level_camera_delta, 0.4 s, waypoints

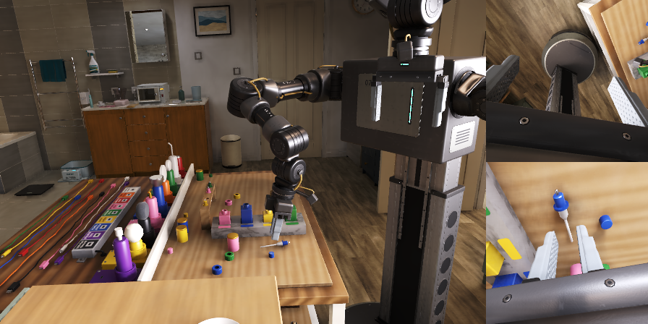R 68 522 932, -21 98 -1, 4 0 -100, 24. L 324 147 715, 0 100 0, -72 0 69, 110. Base. Camera 580, -2 30 95, 100 5 0

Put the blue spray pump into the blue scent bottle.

R529491501499500536500 L500500500 B500500500
